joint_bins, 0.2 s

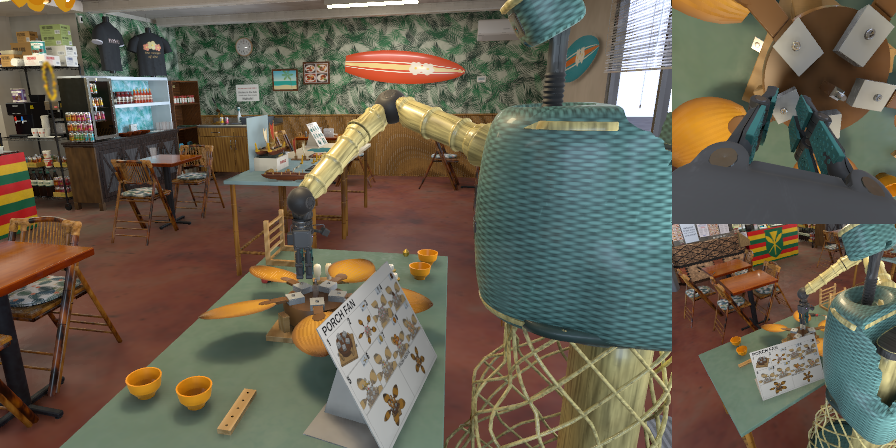R joints 114 38 44 108 -79 -56 -133, 704 -195 921, -2 0 -100, -20 98 0, 26. Torso joints 725. Base. Camera 266 1191 1491, 22 -94 -27, -97 -23 -2

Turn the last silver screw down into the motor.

126 130 131 130 123 127 78 60 127 128 128 128
